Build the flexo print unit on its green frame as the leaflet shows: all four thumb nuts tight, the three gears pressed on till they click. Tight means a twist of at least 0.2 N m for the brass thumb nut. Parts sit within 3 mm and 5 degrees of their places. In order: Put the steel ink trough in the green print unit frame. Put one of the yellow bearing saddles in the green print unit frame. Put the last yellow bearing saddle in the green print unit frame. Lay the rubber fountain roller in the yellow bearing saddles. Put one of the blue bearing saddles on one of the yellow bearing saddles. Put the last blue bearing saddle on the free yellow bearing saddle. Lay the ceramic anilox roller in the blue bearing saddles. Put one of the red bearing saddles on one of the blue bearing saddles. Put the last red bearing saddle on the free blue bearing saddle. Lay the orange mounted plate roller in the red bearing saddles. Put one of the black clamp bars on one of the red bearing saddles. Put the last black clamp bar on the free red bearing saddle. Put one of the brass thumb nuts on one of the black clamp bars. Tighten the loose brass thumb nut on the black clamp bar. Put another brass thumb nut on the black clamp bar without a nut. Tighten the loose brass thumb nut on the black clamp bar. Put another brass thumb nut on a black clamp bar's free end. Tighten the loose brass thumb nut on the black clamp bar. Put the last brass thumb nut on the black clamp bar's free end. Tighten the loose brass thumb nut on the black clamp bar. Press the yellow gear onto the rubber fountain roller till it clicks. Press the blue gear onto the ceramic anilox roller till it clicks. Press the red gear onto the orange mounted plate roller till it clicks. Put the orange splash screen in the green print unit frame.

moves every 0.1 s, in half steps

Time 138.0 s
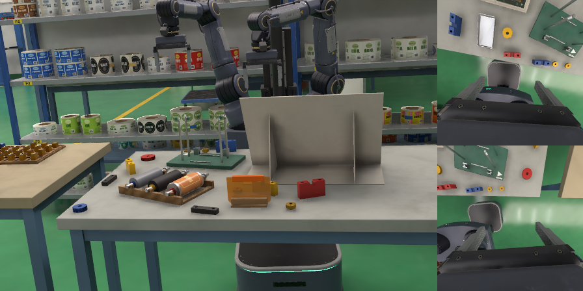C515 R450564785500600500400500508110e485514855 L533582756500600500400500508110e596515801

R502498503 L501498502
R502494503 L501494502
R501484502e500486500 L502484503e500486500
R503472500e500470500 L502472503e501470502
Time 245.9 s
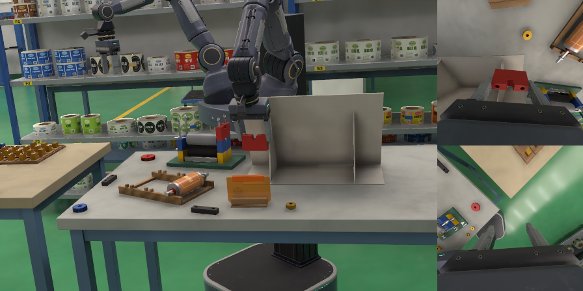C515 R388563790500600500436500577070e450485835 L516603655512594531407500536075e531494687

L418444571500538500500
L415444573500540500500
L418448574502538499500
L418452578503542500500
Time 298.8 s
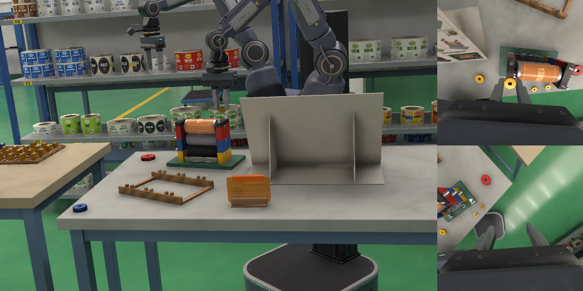C515 R431563795500600500438500578070e494485838 L494593717500600500408500539026e554485728

hold
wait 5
L504500499
L506500498
hold
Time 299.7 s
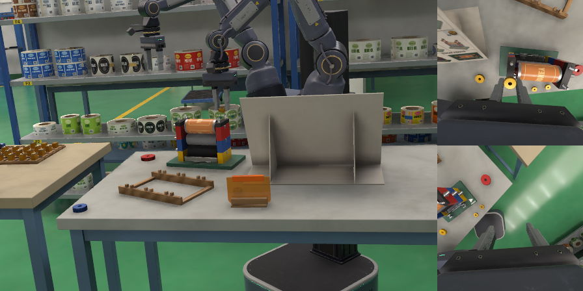C515 R431563795500600500438500578070e494485838 L494593716500600500408500539026e555485728

hold
L502498499
hold
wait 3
L506500508
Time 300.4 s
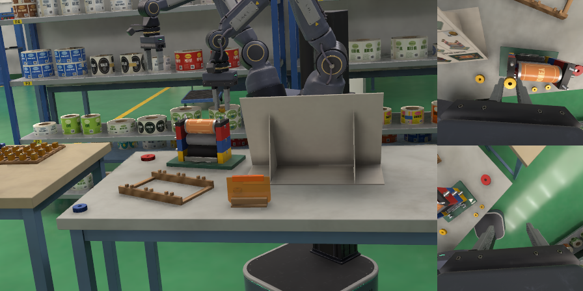C515 R431563795500600500438500578070e494485838 L494593716500600500408500539026e555485728

L510502517
L508506519
L508510514
L506508508
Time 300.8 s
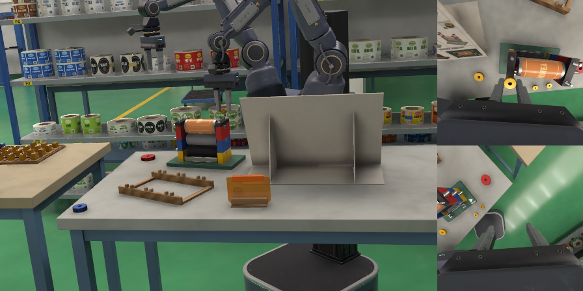C515 R431563795500600500438500578070e494485838 L496594720500600500408500539026e555484729

hold
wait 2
L502500499
L502506499502500499500
L502510499
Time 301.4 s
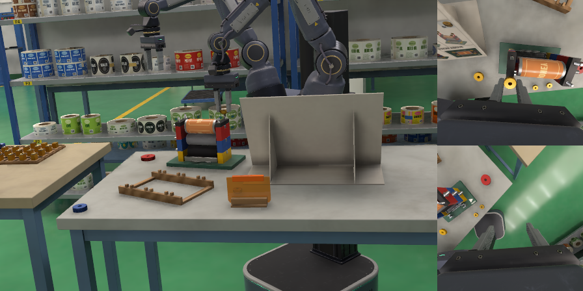C515 R431563795500600500438500578070e494485838 L495595720500600501408500539026e554485729

L502510499
L503510500
L502510499
L503508498
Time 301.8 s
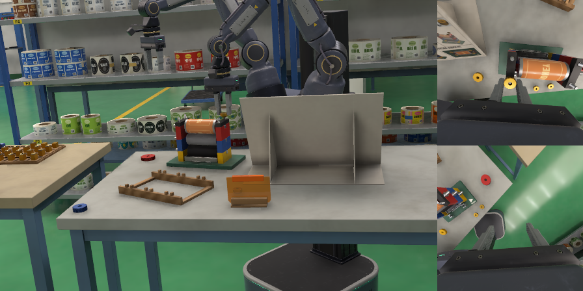C515 R431563795500600500438500578070e494485838 L495598720501600501408501539026e552486729

L502504499
L503498500
L502498499
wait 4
L502498499500502500500
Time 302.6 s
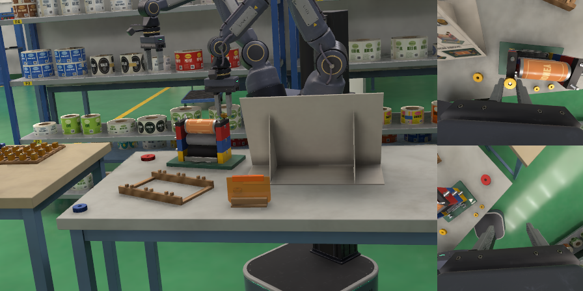C515 R431563795500600500438500578070e494485838 L496598720501600501408501539026e552486729

L502500499500530500500
L502500499498568501500
L502502499500588500500
L502502499500594500500
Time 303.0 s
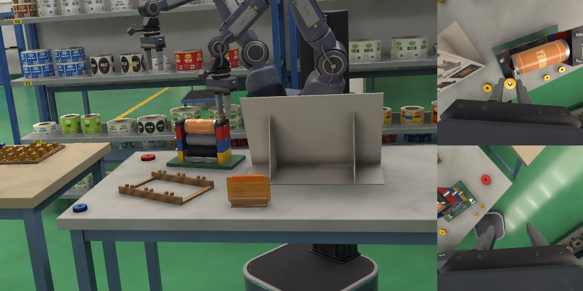C515 R431563795500600500438500578070e494485838 L496598720501600500437501578026e552486724

L502502499500592500500
L502500499500594500500
L502500499500596500500
L502502499501594502500
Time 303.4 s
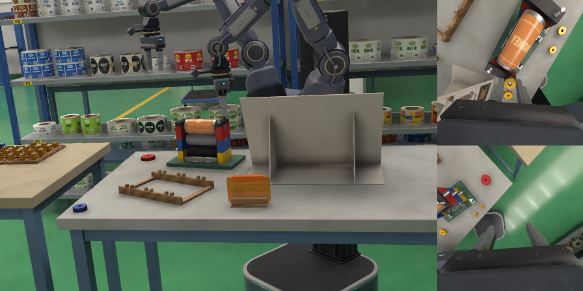C515 R431563795500600500438500578070e494485838 L496598720501600499502501600026e554488718

L502502499501594502500
L500500497500592500500
L500500497500594500500
L500500497501592502500
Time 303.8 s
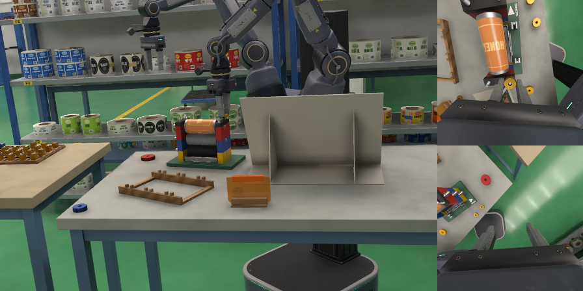C515 R431563795500600500438500578070e494485838 L496598720501600499565500576026e555489711

L500500497501596502500
L500500497500594500500
L500502497498594501500
L500500497500594503500
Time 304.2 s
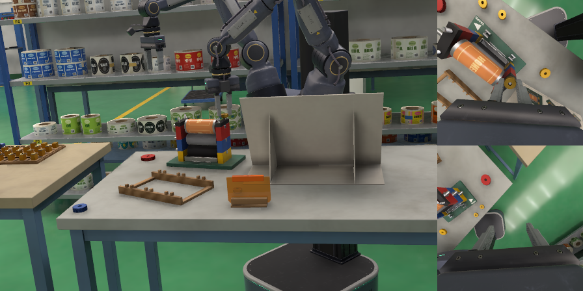C515 R431563795500600500438500578070e494485838 L496598720500600499598500518026e556492705

L500500497501594502500
L500500497500596500500
L500502497498594501500
L500500497498594501500
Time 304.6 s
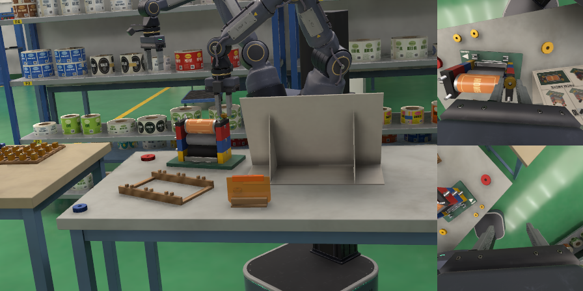C515 R431563795500600500438500578070e494485838 L496598720500600499587500450026e556495699

L500500497501594502500
L500502497501594502500
L500502497500592500500
L500502497498562501500
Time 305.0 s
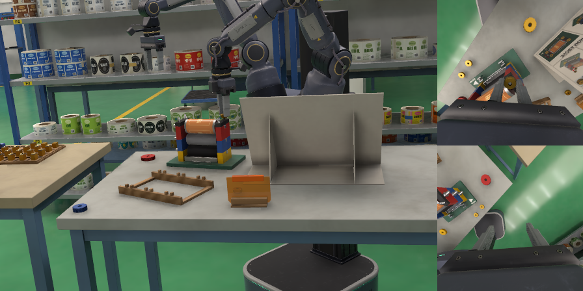C515 R431563795500600500438500578070e494485838 L496598720500600500538500408026e557498693

L500500497500526503500
hold
hold
L503498500500500500500
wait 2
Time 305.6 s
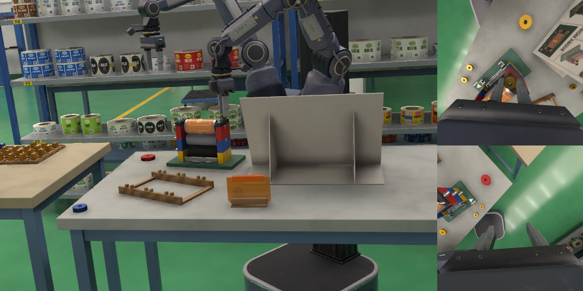C515 R431563795500600500438500578070e494485838 L496598720499600500533501406026e557499692

hold
L503498500500500500515
L503498500500500500506
hold
hold
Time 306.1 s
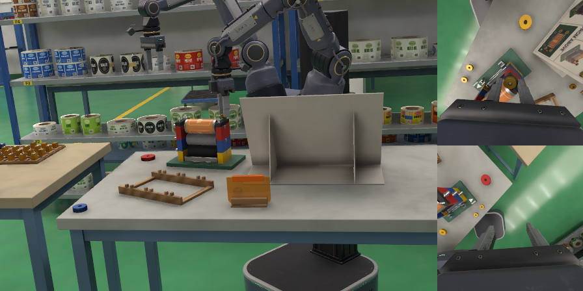C515 R431563795500600500438500578070e494485838 L496598720499600500533501406040e557499692

hold
L502500499500472500500
L500502497500426500500
L500500497500396500500
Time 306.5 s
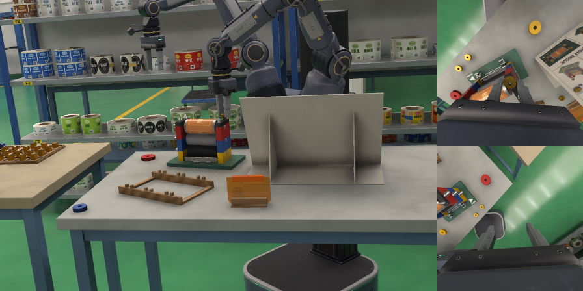C515 R431563795500600500438500578070e494485838 L495599720499600500564501423032e557497694

L502500499498390501500
L503498500498392501500
L503498500500390500500
L502498499500390500500
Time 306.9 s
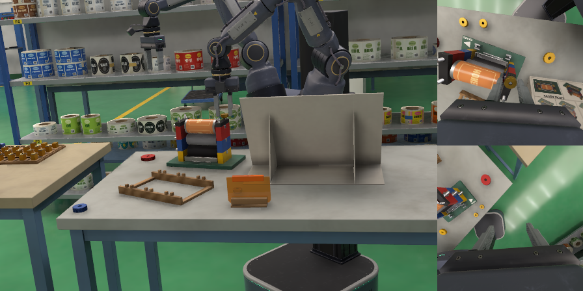C515 R431563795500600500438500578070e494485838 L495599720500600499600500495032e556493701

L502498499500388500500
L503498500500390500500
L503498500500388500500
L503500500498390501500
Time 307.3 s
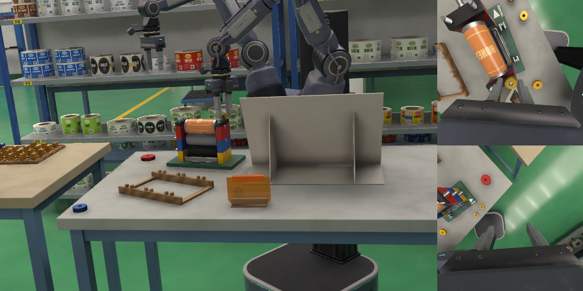C515 R431563795500600500438500578070e494485838 L495599719500600499572500570032e555490708

L503500500498388501500
L506498501500390500500
L503498500500390500500
L503498500500390500500
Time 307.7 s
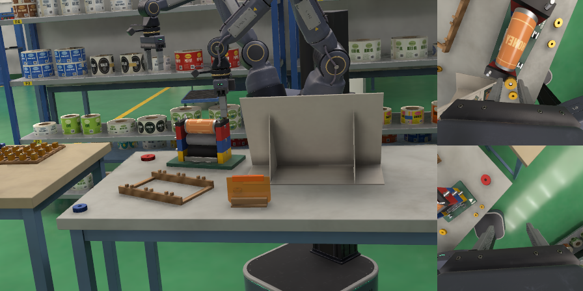C515 R431563795500600500438500578070e494485838 L495599720501600499497501600032e554488715

L503500500500390500500
L503500500500390500500
L503498500500388500500
L503498500500390500500
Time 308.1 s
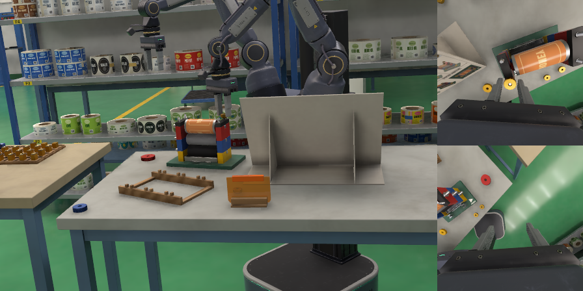C515 R431563795500600500438500578070e494485838 L495598720501600500424501565032e553487723

L503500500500390500500
L503500500500390500500
L503498500498390501500
L503498500498388501500
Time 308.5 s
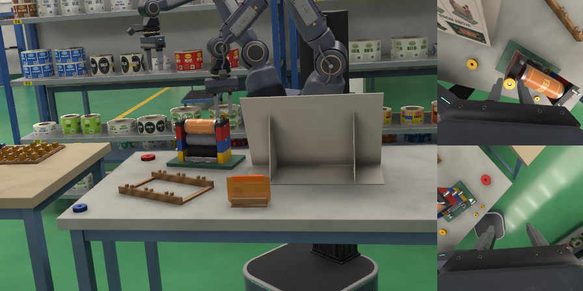C515 R431563795500600500438500578070e494485838 L495598720501600501401501489032e551486732

L503500500500390500500
L503500500500390500500
L502500499500388500500
L502498499500420500500
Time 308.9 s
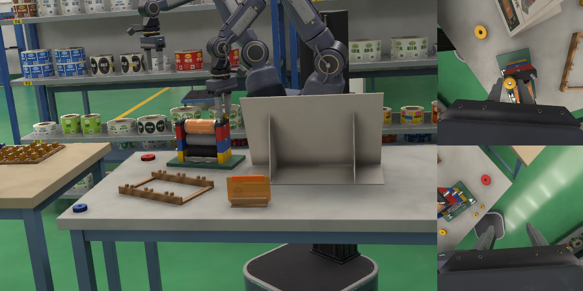C515 R431563795500600500438500578070e494485838 L495599720500600501439501421032e549487741

L504498499500464500500
L504498499
L503500500500500500468
hold
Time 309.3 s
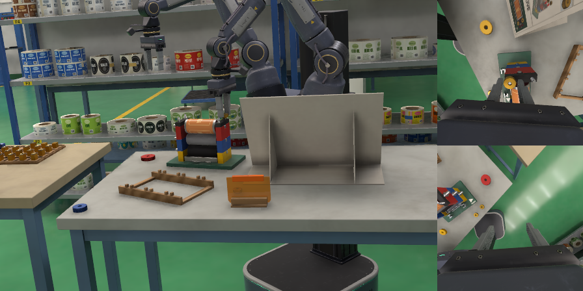C515 R431563795500600500438500578070e494485838 L495599720500600501446501416032e549487743

hold
L503498498
hold
L503498498
hold
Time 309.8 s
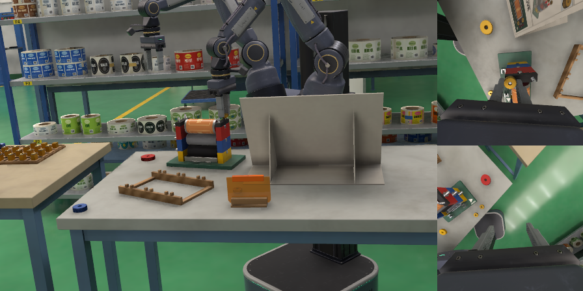C515 R431563795500600500438500578070e494485838 L495599720500600501446501416026e548487743

L503498498498528501500
L503498498498572501500
L503498498500602500500
L503498498501610502500
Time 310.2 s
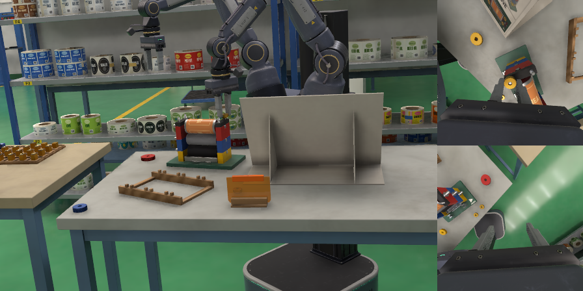C515 R431563795500600500438500578070e494485838 L495599720501600501415501448026e550486738

L502498496501612502500
L502498496500614500500
L502498496500610500500
L502498496500610500500
